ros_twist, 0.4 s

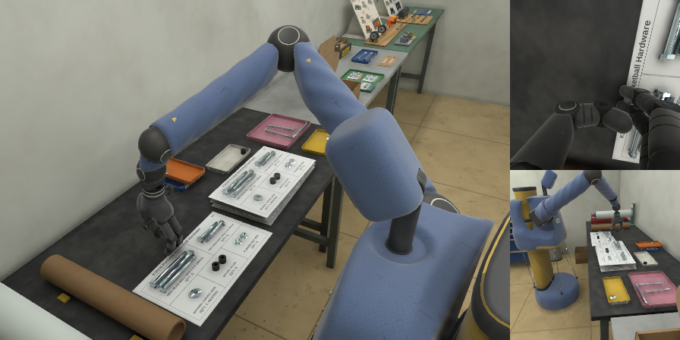R 740 18 28, 11 3 -99, -98 -18 -11, 0, tips 0 29 120, 15 52 178, -15 51 178. Base. Camera -91 527 881, 54 -63 -55, -77 -64 -2

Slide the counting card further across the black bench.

twist: {linear: {x: -0.138, y: -0.026, z: 0.001}, angular: {x: 0.00, y: 0.00, z: 0.00}}
gripper: {position: 0.008}
thumb: {thumb_x: 0.000, thumb_y: 0.003, thumb_z: 0.002}
index: {index_x: 0.000, index_y: 0.027, index_z: 0.000}
middle: {middle_x: 0.000, middle_y: 0.030, middle_z: -0.001}
cmd_vel: {linear: {x: 0.000, y: 0.000}, angular: {z: 0.000}}
